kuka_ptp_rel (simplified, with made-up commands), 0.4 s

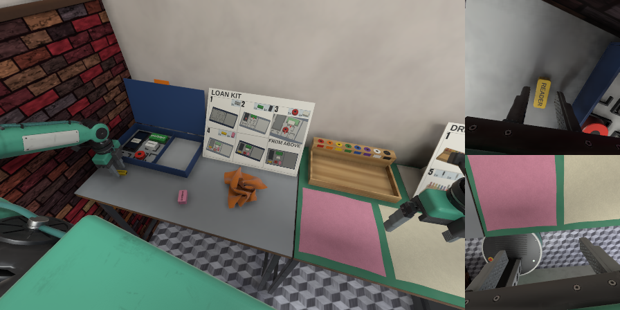R joints 88 63 -85 127 -89 92 -129, 452 -273 233, 1 0 -100, 22 -98 0, 110. L joints 36 90 -66 89 91 -60 109, 409 675 25, -1 0 -100, 94 34 -1, 38. Torso joints 668. Base. Head 24 46. Camera 128 34 659, 63 28 -73, 40 -92 0

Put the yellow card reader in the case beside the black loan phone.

L: PTP_REL {A1 -0.37, A2 -0.64, A3 -0.21, A4 -0.66, A5 -0.21, A6 0.58, A7 -0.10}
